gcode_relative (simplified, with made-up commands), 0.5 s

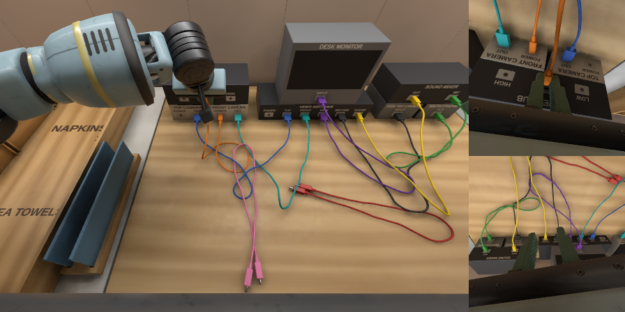R 463 -388 234, 24 6 -97, -26 97 0, 32. L 657 76 92, 53 0 -85, -1 100 0, 11. Base. Head 0 53. Camera 211 0 432, 60 0 -80, 0 -100 0

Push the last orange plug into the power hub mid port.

T2 G91 G1 X-2.0 Y-0.1 Z-0.1 A0.0 B0.0 C0.0 S25.8
